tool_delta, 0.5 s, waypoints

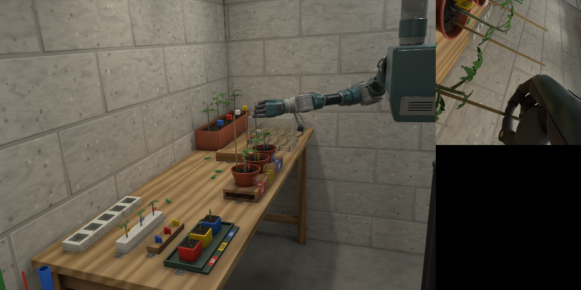R 129 308 1511, -85 20 49, -52 -14 -84, 0, tips 18 37 106, 20 52 108, 7 45 63, -10 43 56, -22 42 51. Base. Camera 549, -2 27 96, 100 6 0

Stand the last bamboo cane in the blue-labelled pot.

R506499501500501501500t500499500i500501500m500500500r500500500l501498501 B500500500
